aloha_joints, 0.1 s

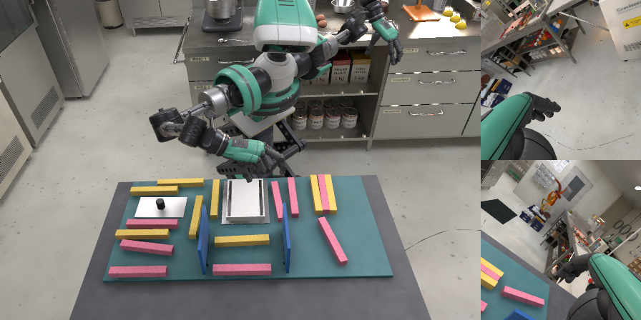R joints 42 92 1 82 131 -77 -48, 495 -464 256, 33 23 -92, 65 65 39, 78, tips 15 0 125, 24 93 125, 7 93 125, -10 40 66, -22 39 60. L joints 124 94 -54 133 -76 103 -139, 337 312 250, 0 0 -100, -100 0 0, 96, tips 15 12 123, 21 -106 124, 4 -106 125, -13 -107 122, -28 -104 102. Torso joints 159. Base. Camera 1005 -956 933, -58 47 -66, 66 75 -5
[2.160, 1.642, -0.942, 2.323, -1.323, 1.797, -2.425, 1.00, 0.015, 0.012, 0.123, 0.021, -0.106, 0.124, 0.004, -0.106, 0.125, -0.013, -0.107, 0.122, -0.028, -0.104, 0.102, 0.739, 1.614, 0.022, 1.434, 2.293, -1.337, -0.834, 0.81, 0.015, 0.000, 0.125, 0.024, 0.093, 0.125, 0.007, 0.093, 0.125, -0.010, 0.040, 0.066, -0.022, 0.039, 0.060, 0.159, 0.000, 0.000, 0.000]

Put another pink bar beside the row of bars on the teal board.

[2.151, 1.651, -0.952, 2.331, -1.329, 1.785, -2.428, 1.00, 0.015, 0.012, 0.123, 0.021, -0.106, 0.124, 0.004, -0.106, 0.125, -0.013, -0.107, 0.122, -0.028, -0.104, 0.102, 0.844, 1.517, -0.096, 1.379, 2.252, -1.374, -0.837, 0.81, 0.015, 0.000, 0.125, 0.024, 0.093, 0.125, 0.006, 0.093, 0.125, -0.010, 0.040, 0.065, -0.021, 0.039, 0.060, 0.162, 0.000, 0.000, 0.000]
